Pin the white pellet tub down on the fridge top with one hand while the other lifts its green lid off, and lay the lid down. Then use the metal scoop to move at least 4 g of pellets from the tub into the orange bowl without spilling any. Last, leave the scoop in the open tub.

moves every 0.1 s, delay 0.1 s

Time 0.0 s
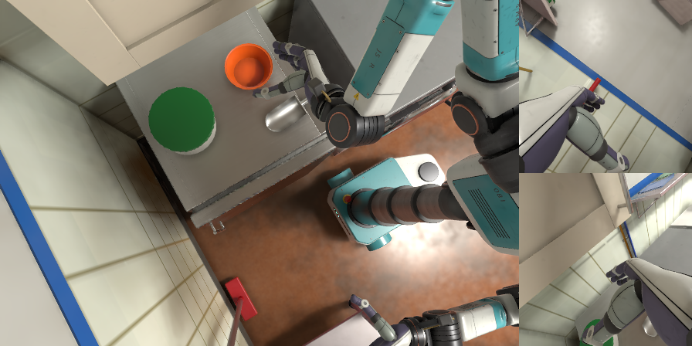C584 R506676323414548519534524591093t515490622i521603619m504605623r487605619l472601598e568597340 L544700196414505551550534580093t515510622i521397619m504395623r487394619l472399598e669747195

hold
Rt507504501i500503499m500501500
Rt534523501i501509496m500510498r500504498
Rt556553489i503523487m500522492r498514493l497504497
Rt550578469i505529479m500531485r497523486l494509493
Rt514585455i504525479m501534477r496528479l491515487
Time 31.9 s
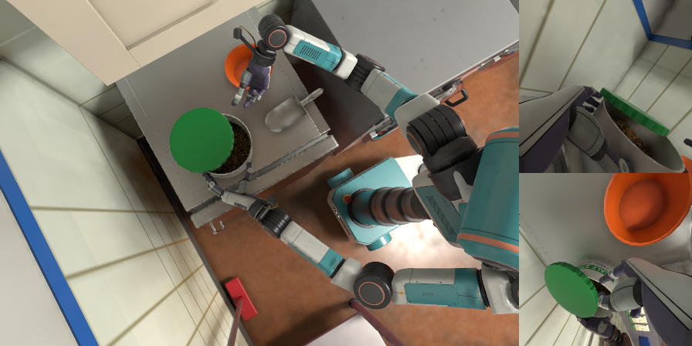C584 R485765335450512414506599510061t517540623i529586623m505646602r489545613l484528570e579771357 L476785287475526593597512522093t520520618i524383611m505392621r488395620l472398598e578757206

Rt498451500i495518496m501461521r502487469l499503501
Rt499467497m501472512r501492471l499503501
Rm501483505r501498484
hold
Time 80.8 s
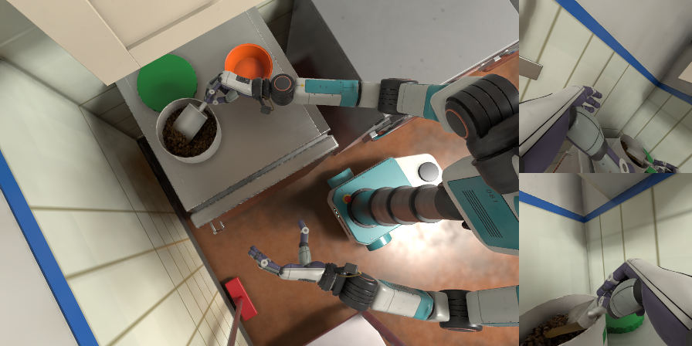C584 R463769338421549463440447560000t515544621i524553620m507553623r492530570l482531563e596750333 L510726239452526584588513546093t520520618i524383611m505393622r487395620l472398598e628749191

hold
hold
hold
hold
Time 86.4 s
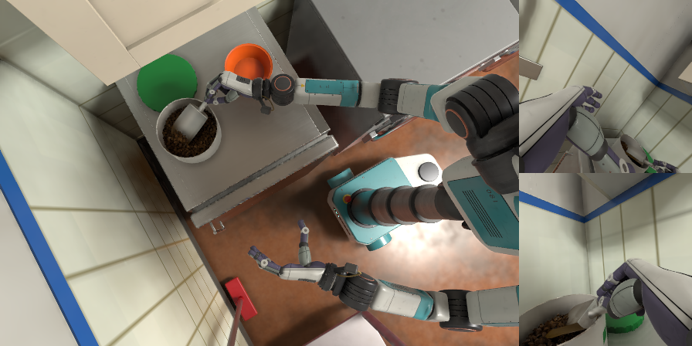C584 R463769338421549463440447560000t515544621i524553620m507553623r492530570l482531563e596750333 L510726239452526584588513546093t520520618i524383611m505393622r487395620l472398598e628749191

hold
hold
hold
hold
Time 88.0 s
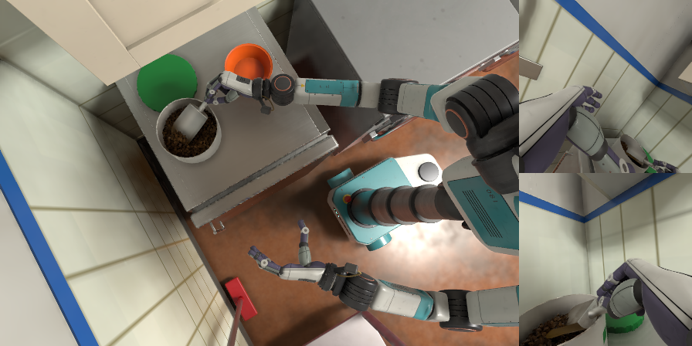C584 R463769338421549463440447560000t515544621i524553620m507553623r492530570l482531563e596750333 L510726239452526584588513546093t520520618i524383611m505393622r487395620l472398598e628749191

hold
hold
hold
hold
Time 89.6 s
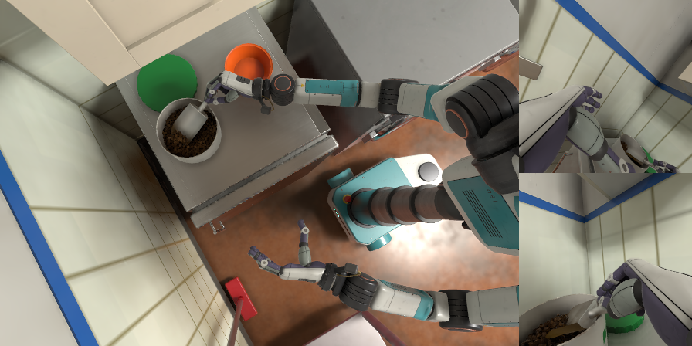C584 R463769338421549463440447560000t515544621i524553620m507553623r492530570l482531563e596750333 L510726239452526584588513546093t520520618i524383611m505393622r487395620l472398598e628749191

hold
hold
hold
hold
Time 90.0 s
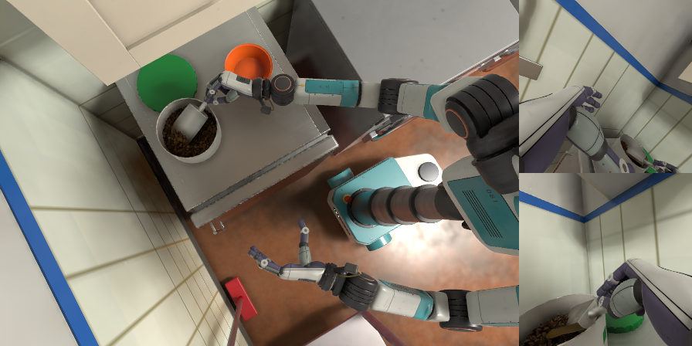C584 R463769338421549463440447560000t515544621i524553620m507553623r492530570l482531563e596750333 L510726239452526584588513546093t520520618i524383611m505393622r487395620l472398598e628749191

hold
hold
hold
hold
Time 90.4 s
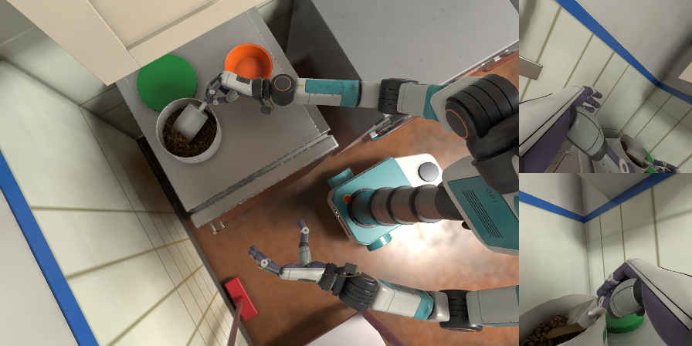C584 R463769338421549463440447560000t515544621i524553620m507553623r492530570l482531563e596750333 L510726239452526584588513546093t520520618i524383611m505393622r487395620l472398598e628749191

hold
hold
hold
hold
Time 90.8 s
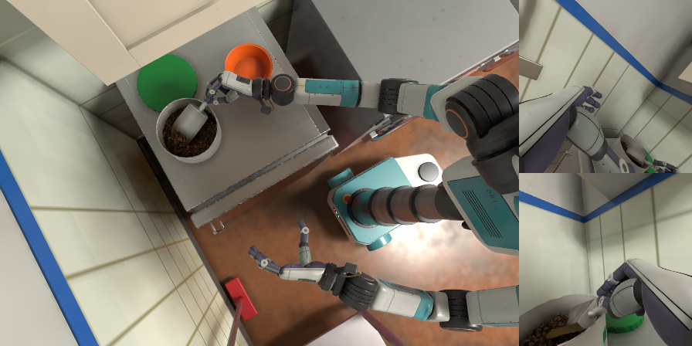C584 R463769338421549463440447560000t515544621i524553620m507553623r492530570l482531563e596750333 L510726239452526584588513546093t520520618i524383611m505393622r487395620l472398598e628749191

hold
hold
hold
hold
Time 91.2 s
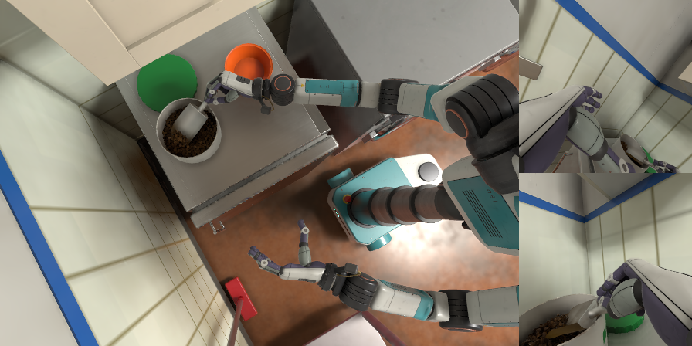C584 R463769338421549463440447560000t515544621i524553620m507553623r492530570l482531563e596750333 L510726239452526584588513546093t520520618i524383611m505393622r487395620l472398598e628749191

hold
hold
hold
hold
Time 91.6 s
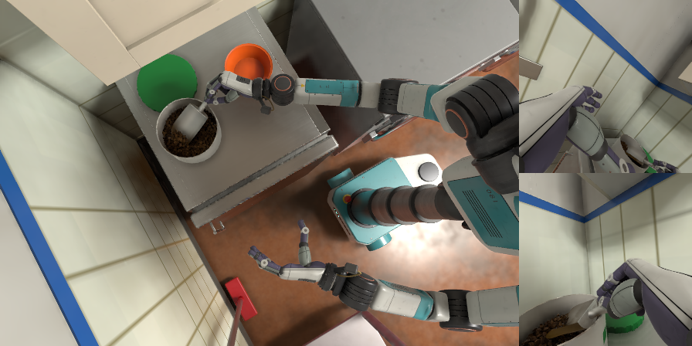C584 R463769338421549463440447560000t515544621i524553620m507553623r492530570l482531563e596750333 L510726239452526584588513546093t520520618i524383611m505393622r487395620l472398598e628749191

hold
hold
hold
hold
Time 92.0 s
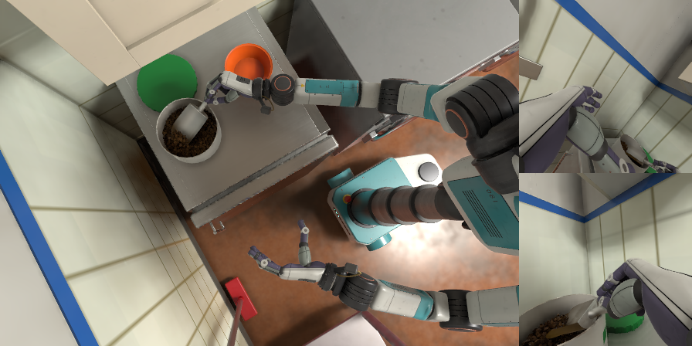C584 R463769338421549463440447560000t515544621i524553620m507553623r492530570l482531563e596750333 L510726239452526584588513546093t520520618i524383611m505393622r487395620l472398598e628749191

hold
hold
hold
hold
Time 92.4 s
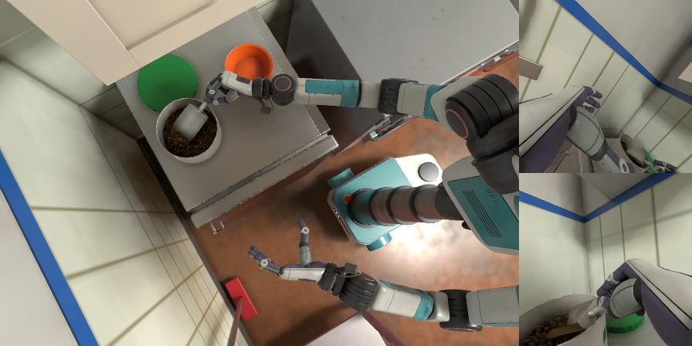C584 R463769338421549463440447560000t515544621i524553620m507553623r492530570l482531563e596750333 L510726239452526584588513546093t520520618i524383611m505393622r487395620l472398598e628749191

hold
hold
hold
hold
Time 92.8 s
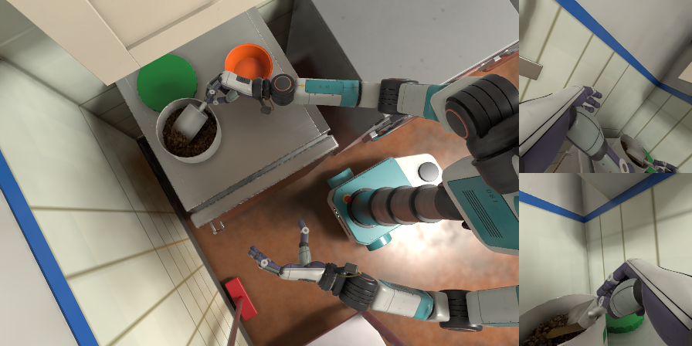C584 R463769338421549463440447560000t515544621i524553620m507553623r492530570l482531563e596750333 L510726239452526584588513546093t520520618i524383611m505393622r487395620l472398598e628749191

hold
hold
hold
hold
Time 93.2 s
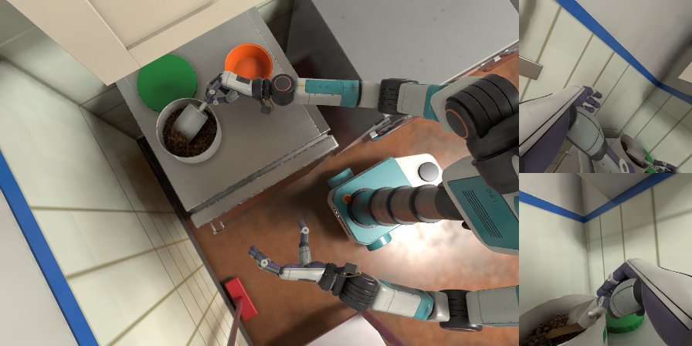C584 R463769338421549463440447560000t515544621i524553620m507553623r492530570l482531563e596750333 L510726239452526584588513546093t520520618i524383611m505393622r487395620l472398598e628749191

hold
hold
hold
hold
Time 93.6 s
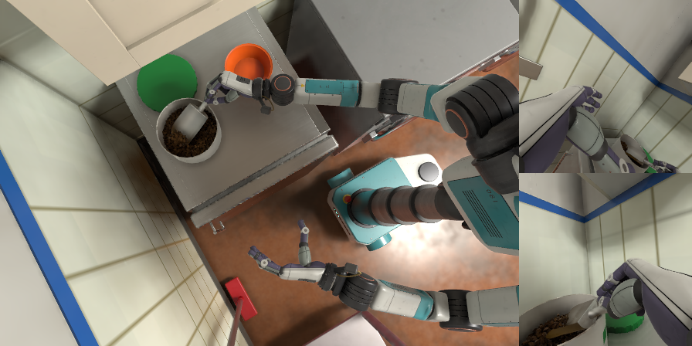C584 R463769338421549463440447560000t515544621i524553620m507553623r492530570l482531563e596750333 L510726239452526584588513546093t520520618i524383611m505393622r487395620l472398598e628749191

hold
hold
hold
hold
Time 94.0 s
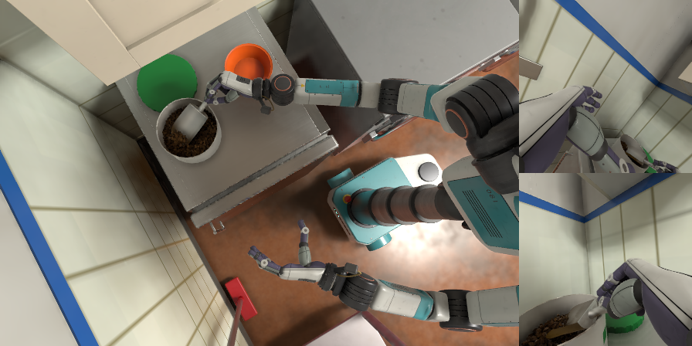C584 R463769338421549463440447560000t515544621i524553620m507553623r492530570l482531563e596750333 L510726239452526584588513546093t520520618i524383611m505393622r487395620l472398598e628749191

hold
hold
hold
hold
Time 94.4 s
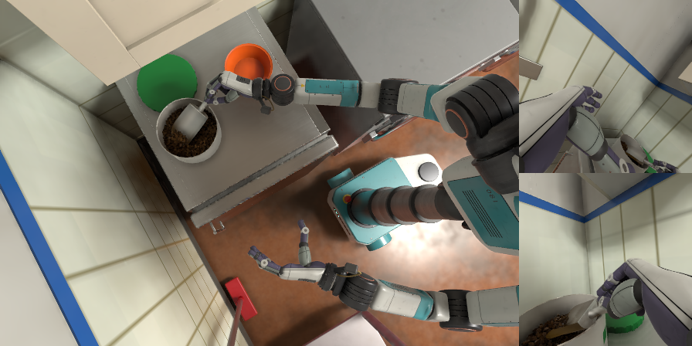C584 R463769338421549463440447560000t515544621i524553620m507553623r492530570l482531563e596750333 L510726239452526584588513546093t520520618i524383611m505393622r487395620l472398598e628749191

hold
hold
hold
hold
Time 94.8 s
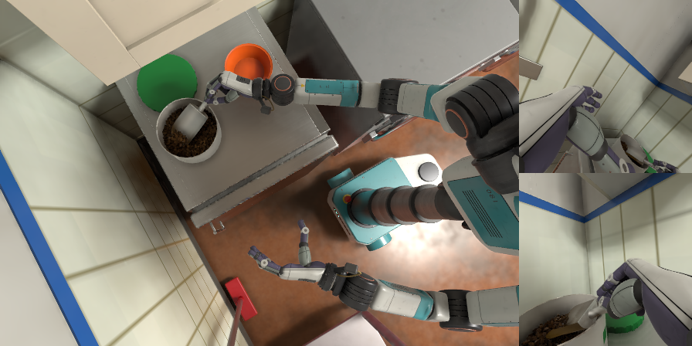C584 R463769338421549463440447560000t515544621i524553620m507553623r492530570l482531563e596750333 L510726239452526584588513546093t520520618i524383611m505393622r487395620l472398598e628749191

hold
hold
hold
hold
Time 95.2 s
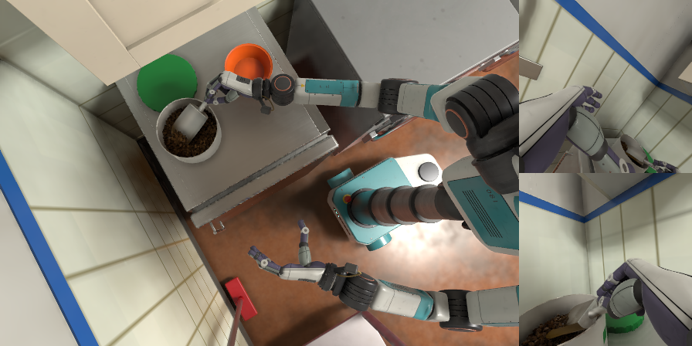C584 R463769338421549463440447560000t515544621i524553620m507553623r492530570l482531563e596750333 L510726239452526584588513546093t520520618i524383611m505393622r487395620l472398598e628749191

hold
hold
hold
hold
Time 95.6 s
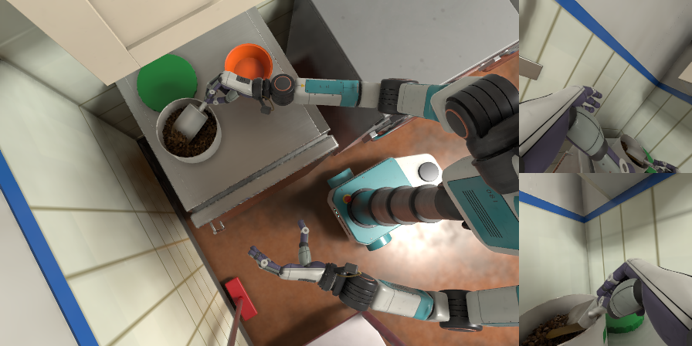C584 R463769338421549463440447560000t515544621i524553620m507553623r492530570l482531563e596750333 L510726239452526584588513546093t520520618i524383611m505393622r487395620l472398598e628749191

hold
hold
hold
hold
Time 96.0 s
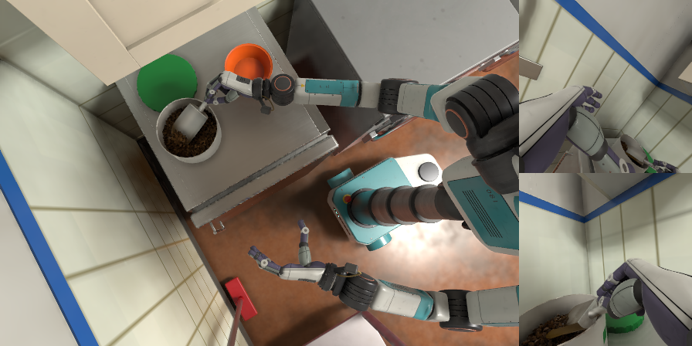C584 R463769338421549463440447560000t515544621i524553620m507553623r492530570l482531563e596750333 L510726239452526584588513546093t520520618i524383611m505393622r487395620l472398598e628749191

hold
hold
hold
hold
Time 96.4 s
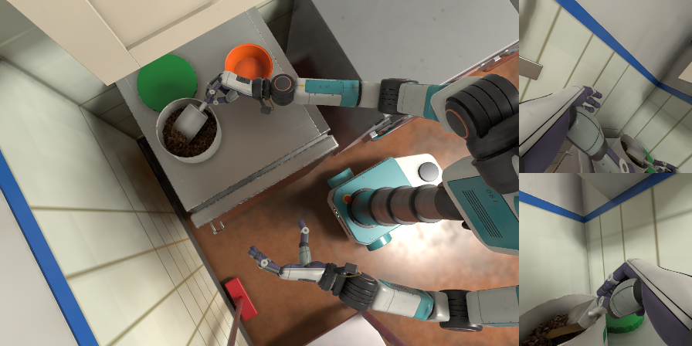C584 R463769338421549463440447560000t515544621i524553620m507553623r492530570l482531563e596750333 L510726239452526584588513546093t520520618i524383611m505393622r487395620l472398598e628749191

hold
hold
hold
hold
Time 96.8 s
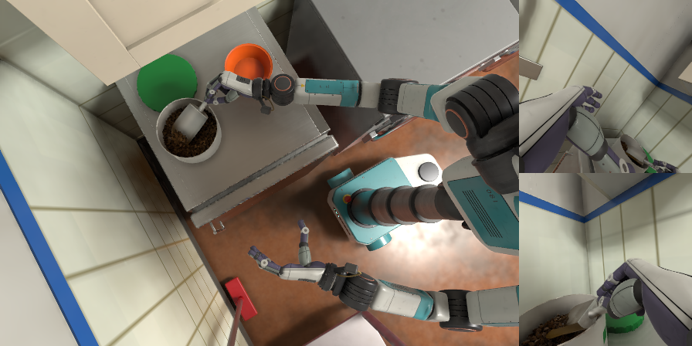C584 R463769338421549463440447560000t515544621i524553620m507553623r492530570l482531563e596750333 L510726239452526584588513546093t520520618i524383611m505393622r487395620l472398598e628749191

hold
hold
hold
hold
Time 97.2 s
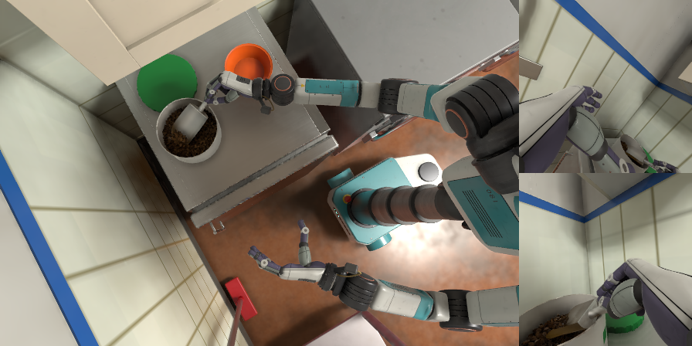C584 R463769338421549463440447560000t515544621i524553620m507553623r492530570l482531563e596750333 L510726239452526584588513546093t520520618i524383611m505393622r487395620l472398598e628749191

hold
hold
hold
hold
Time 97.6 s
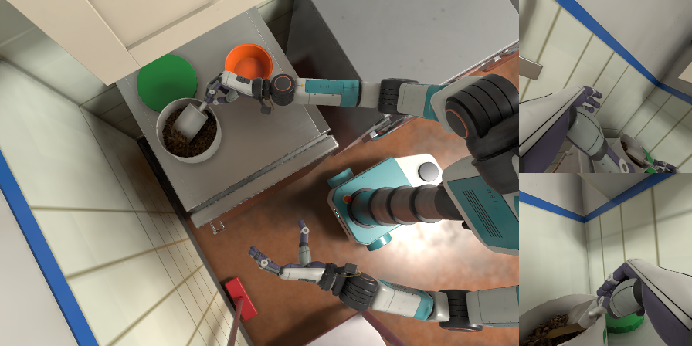C584 R463769338421549463440447560000t515544621i524553620m507553623r492530570l482531563e596750333 L510726239452526584588513546093t520520618i524383611m505393622r487395620l472398598e628749191

hold
hold
hold
hold
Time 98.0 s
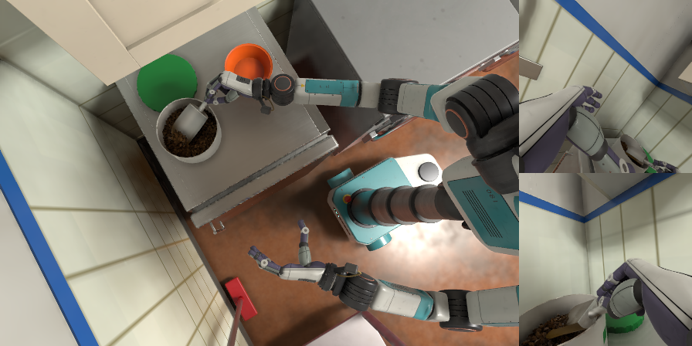C584 R463769338421549463440447560000t515544621i524553620m507553623r492530570l482531563e596750333 L510726239452526584588513546093t520520618i524383611m505393622r487395620l472398598e628749191

hold
hold
hold
hold
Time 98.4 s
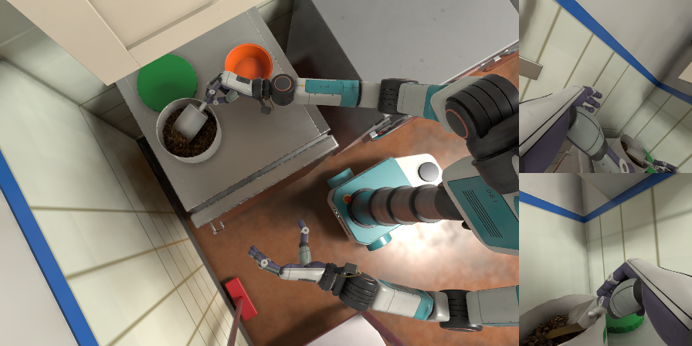C584 R463769338421549463440447560000t515544621i524553620m507553623r492530570l482531563e596750333 L510726239452526584588513546093t520520618i524383611m505393622r487395620l472398598e628749191

hold
hold
hold
hold
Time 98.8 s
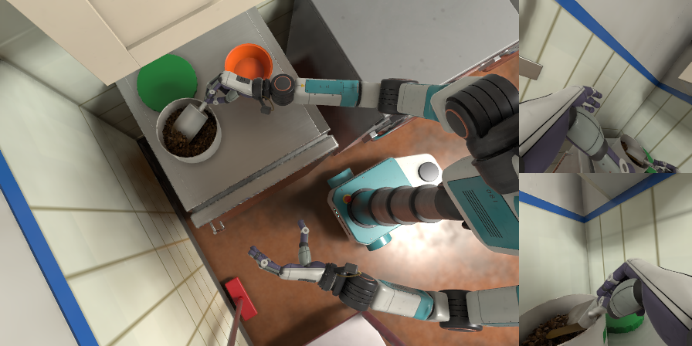C584 R463769338421549463440447560000t515544621i524553620m507553623r492530570l482531563e596750333 L510726239452526584588513546093t520520618i524383611m505393622r487395620l472398598e628749191

hold
hold
hold
hold
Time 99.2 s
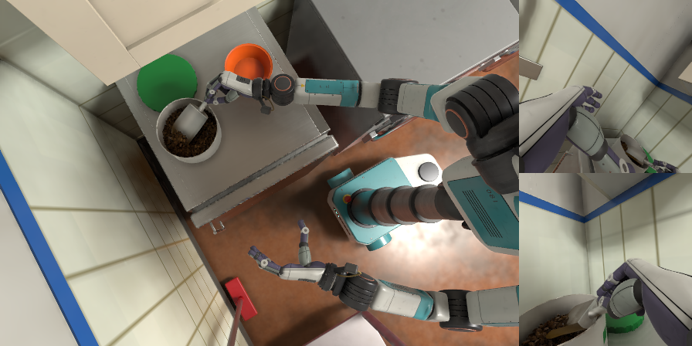C584 R463769338421549463440447560000t515544621i524553620m507553623r492530570l482531563e596750333 L510726239452526584588513546093t520520618i524383611m505393622r487395620l472398598e628749191

hold
hold
hold
hold
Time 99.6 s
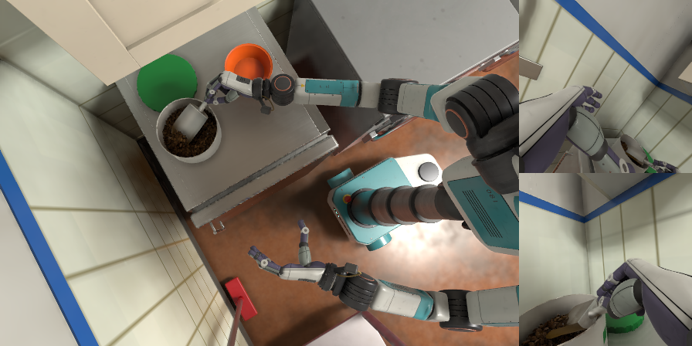C584 R463769338421549463440447560000t515544621i524553620m507553623r492530570l482531563e596750333 L510726239452526584588513546093t520520618i524383611m505393622r487395620l472398598e628749191

hold
hold
hold
hold
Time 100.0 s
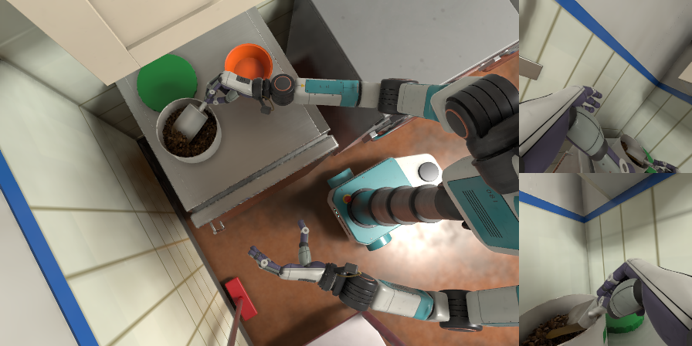C584 R463769338421549463440447560000t515544621i524553620m507553623r492530570l482531563e596750333 L510726239452526584588513546093t520520618i524383611m505393622r487395620l472398598e628749191

hold
hold
hold
hold
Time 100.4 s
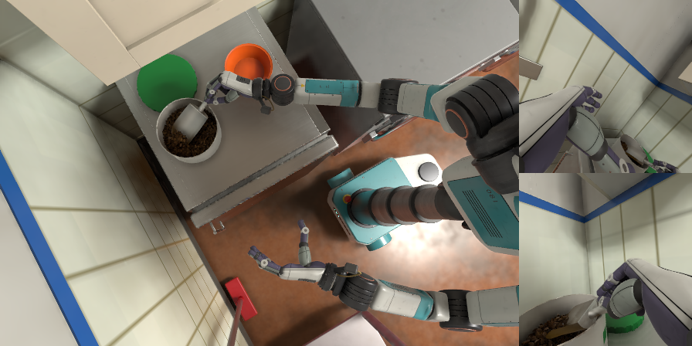C584 R463769338421549463440447560000t515544621i524553620m507553623r492530570l482531563e596750333 L510726239452526584588513546093t520520618i524383611m505393622r487395620l472398598e628749191

hold
hold
hold
hold
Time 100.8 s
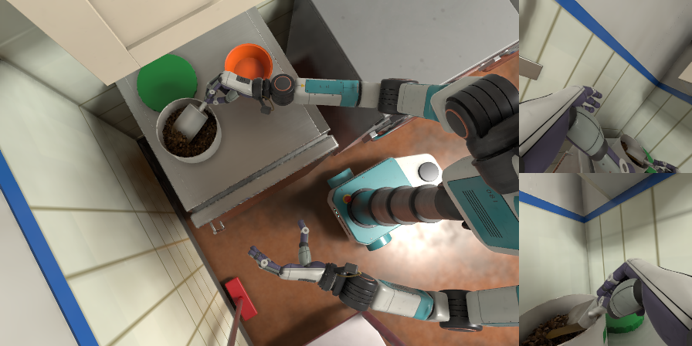C584 R463769338421549463440447560000t515544621i524553620m507553623r492530570l482531563e596750333 L510726239452526584588513546093t520520618i524383611m505393622r487395620l472398598e628749191

hold
hold
hold
hold
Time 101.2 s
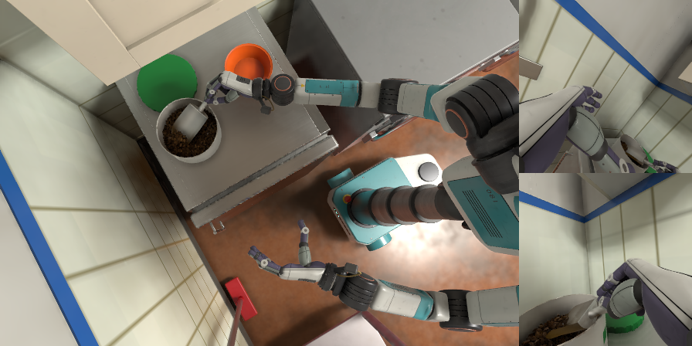C584 R463769338421549463440447560000t515544621i524553620m507553623r492530570l482531563e596750333 L510726239452526584588513546093t520520618i524383611m505393622r487395620l472398598e628749191

hold
hold
hold
hold
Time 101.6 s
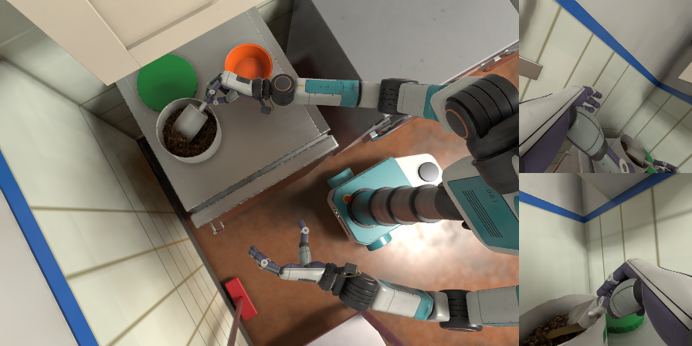C584 R463769338421549463440447560000t515544621i524553620m507553623r492530570l482531563e596750333 L510726239452526584588513546093t520520618i524383611m505393622r487395620l472398598e628749191

hold
hold
hold
hold
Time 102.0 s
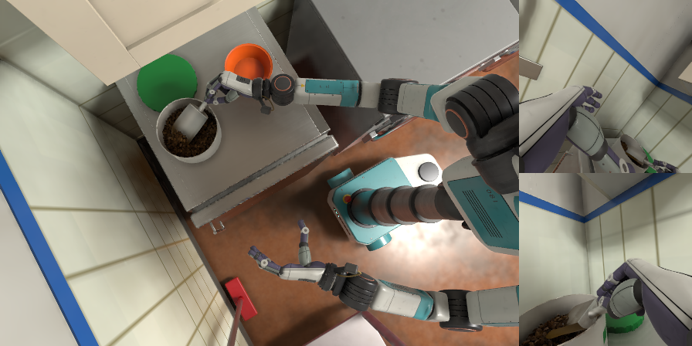C584 R463769338421549463440447560000t515544621i524553620m507553623r492530570l482531563e596750333 L510726239452526584588513546093t520520618i524383611m505393622r487395620l472398598e628749191

hold
hold
hold
hold
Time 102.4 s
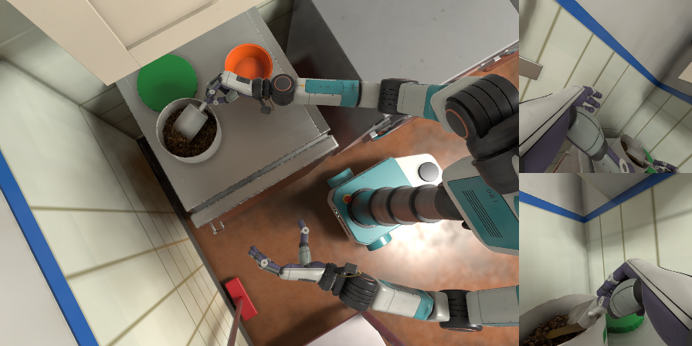C584 R463769338421549463440447560000t515544621i524553620m507553623r492530570l482531563e596750333 L510726239452526584588513546093t520520618i524383611m505393622r487395620l472398598e628749191

hold
hold
hold
hold
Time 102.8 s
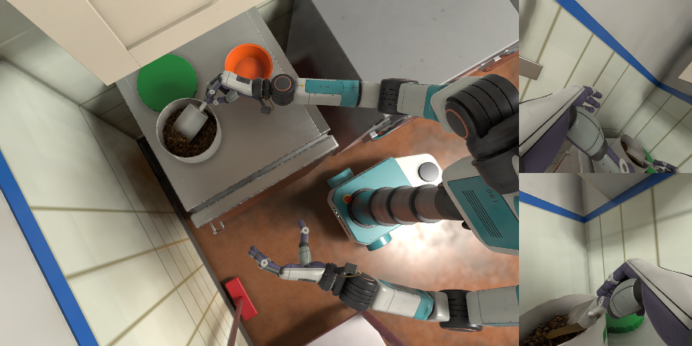C584 R463769338421549463440447560000t515544621i524553620m507553623r492530570l482531563e596750333 L510726239452526584588513546093t520520618i524383611m505393622r487395620l472398598e628749191

hold
hold
hold
hold
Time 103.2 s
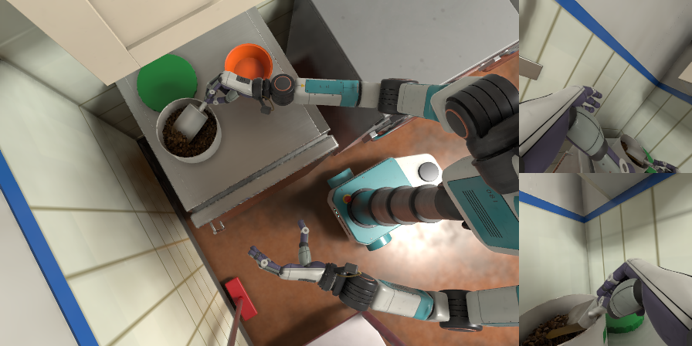C584 R463769338421549463440447560000t515544621i524553620m507553623r492530570l482531563e596750333 L510726239452526584588513546093t520520618i524383611m505393622r487395620l472398598e628749191

hold
hold
hold
R498494501503502495500t501501499i500499500m500500499r499500500
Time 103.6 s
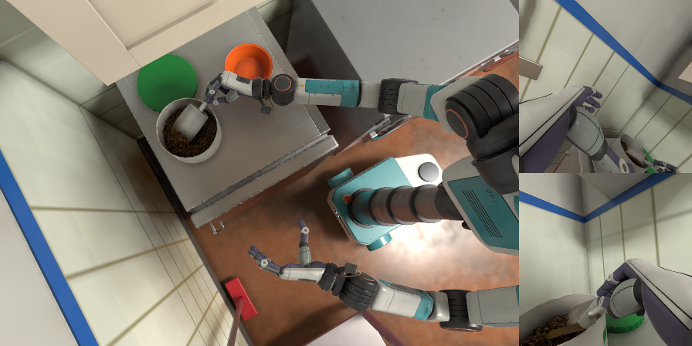C584 R463769338421549463440447560000t515544621i524553620m507553623r492530570l482531563e596750333 L510726239452526584588513546093t520520618i524383611m505393622r487395620l472398598e628749191

R498490500506504490500t501492501i501507502m500507501r499500503l501501502
R500493499508504487500t500482501i500516502m500516500l500501506
R500498497509505485500t499480501i500518502m500518500r500501503l500501506
R499499496509505485500i499513500r500501503l500501506e474462534
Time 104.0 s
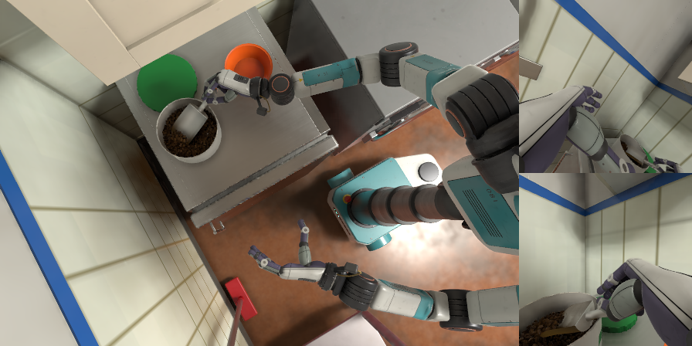C584 R463767338427563473436451559017t516533622i524564623m507564623r491530574l482531566e590732358 L511726239452526584588513546093t520520618i524383611m505393622r487395620l472398598e628749191

R499499497509505485500t500493500r500501503l500501502e473468523
R499500499509506485500i500502499l500501502
R499500498509506485500r500500501
R498499497509505486500e474481504
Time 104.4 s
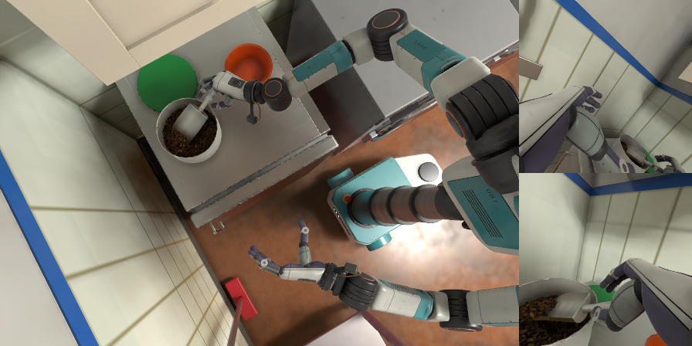C584 R463768337442580489431458558035t515522622i524573623m507573623r491531577l481532570e579722365 L510726239452526584588513546093t520520618i524383611m505393622r487395620l472398598e628749191

R498499498508505486500
R498500499508505485500
R498500498509505485500
R498500497509505485500
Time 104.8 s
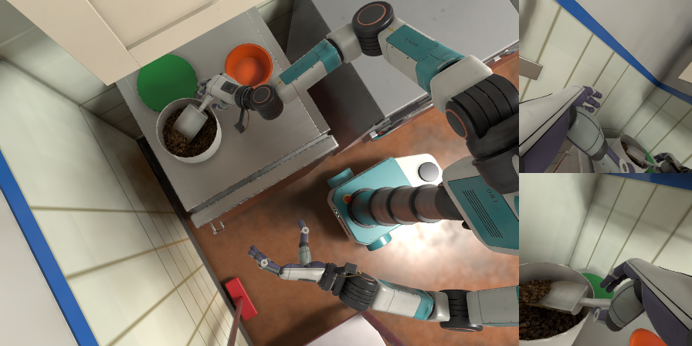C584 R463769337460592504427466559036t515522622i524573623m507573623r491531578l481532570e568717363 L510726239452526584588513546093t520520618i524383611m505393622r487395620l472398598e628749191

R498501497509505486500
R498504499508505487500
R498508500507504488500
R498510501505503492500
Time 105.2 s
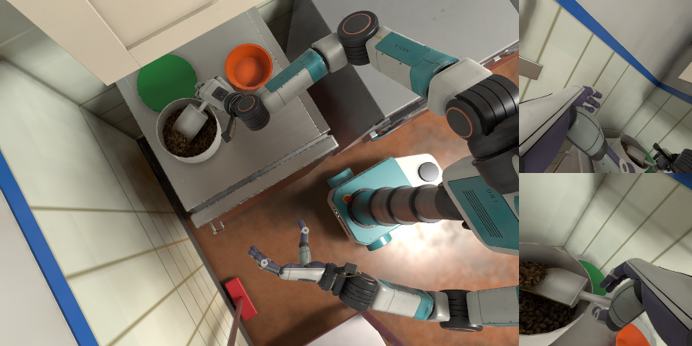C584 R463771337481596518425473560036t515522622i524573623m507573623r491531578l481532570e560719356 L510726239452526584588513546093t520520618i524383611m505393622r487395620l472398598e628749191

R498510501503502495500
R499509502
R499507502
R500505501
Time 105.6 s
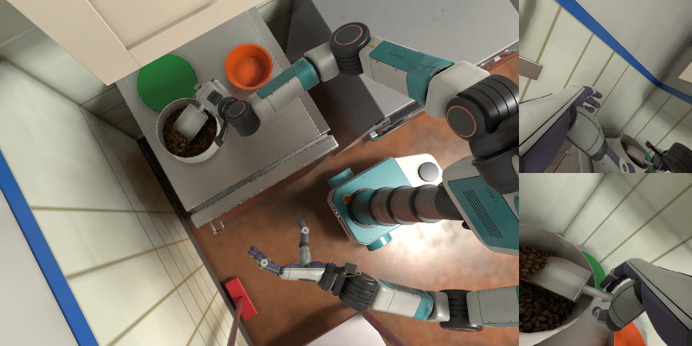C584 R462775338488597523425476561036t515522622i524573623m507573623r491531578l481532570e559721353 L510726239452526584588513546093t520520618i524383611m505393622r487395620l472398598e628749191

hold
hold
hold
hold
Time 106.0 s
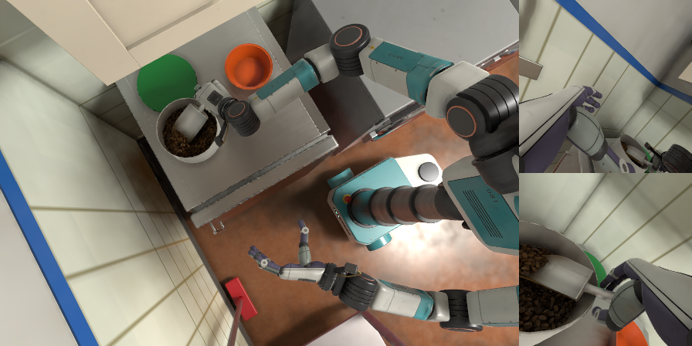C584 R462776338487597523425476561036t515522622i524573623m507573623r491531578l481532570e559721353 L510726239452526584588513546093t520520618i524383611m505393622r487395620l472398598e628749191

hold
hold
hold
R499499501t500504500i500498500m500497500
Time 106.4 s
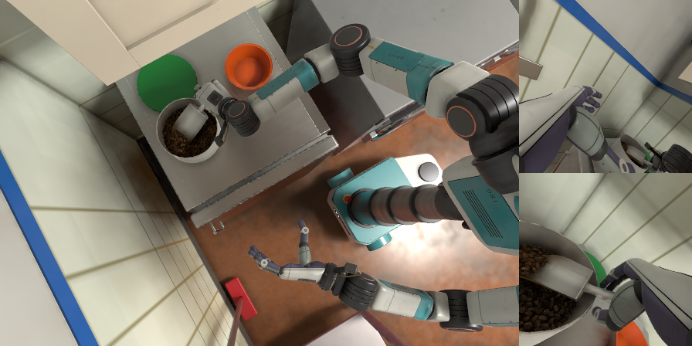C584 R462776338487597523425476561036t515522622i524573623m507573623r491531578l481532570e559721353 L510726239452526584588513546093t520520618i524383611m505393622r487395620l472398598e628749191

R498499502t500505500i500497500m500496500
Rt500505500i500497500m500496500
Rt500504500i500497500m500496500
R500499500t500504500i500497500m500496500
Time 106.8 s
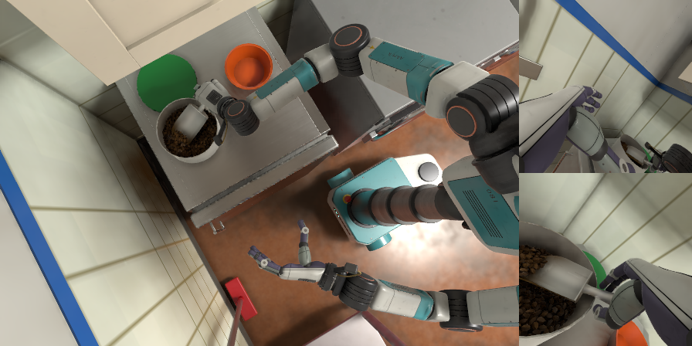C584 R461776339487597523425476561027t515527622i524570623m507569623r491531578l481532570e558721352 L510726239452526584588513546093t520520618i524383611m505393622r487395620l472398598e628749191

Rt500504500i500497500m500496500
Rt500504500i500497500m500496500
Rt500504500i500497500m500496500
Rt500504500i500497500m500495500
